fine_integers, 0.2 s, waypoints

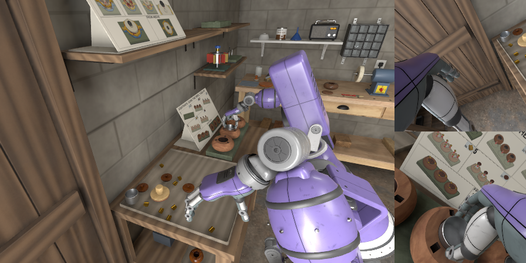R 410 -566 943, 1 0 -100, 99 -17 0, 52, tips 15 10 124, 24 77 126, 6 77 125, -10 43 56. L 370 350 1202, 0 0 -100, -100 0 0, 96, tips 15 12 123, 21 -106 124, 4 -106 125, -13 -107 122. Base. Camera 336 680 1592, 20 -85 -49, -98 -22 -2
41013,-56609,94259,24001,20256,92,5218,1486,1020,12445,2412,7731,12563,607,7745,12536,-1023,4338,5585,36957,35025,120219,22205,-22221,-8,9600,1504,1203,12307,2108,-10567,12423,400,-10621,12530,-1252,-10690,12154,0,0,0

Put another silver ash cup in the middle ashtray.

41005,-56611,94251,24003,20235,84,5351,1581,976,12436,2405,7816,12547,599,7837,12527,-1022,4346,5587,36998,34983,120192,22218,-22215,3,9600,1504,1203,12307,2108,-10567,12423,400,-10621,12530,-1252,-10691,12154,-57,32,1
